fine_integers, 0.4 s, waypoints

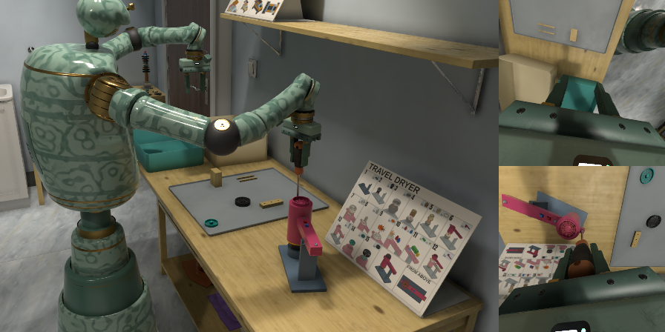R 534 -400 310, 1 0 -100, -25 97 0, 32. L 444 225 391, 0 -1 -100, -100 -1 0, 50. Base. Camera -168 -1437 792, 43 82 -38, 89 -45 3
53430,-39969,31011,-4002,31052,13,3245,44395,22453,39067,22240,-22072,100,5026,0,0,0

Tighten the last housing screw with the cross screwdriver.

53543,-39701,30567,9106,30015,15,2281,44508,22386,39073,22241,-22074,84,5026,-6,6,-3
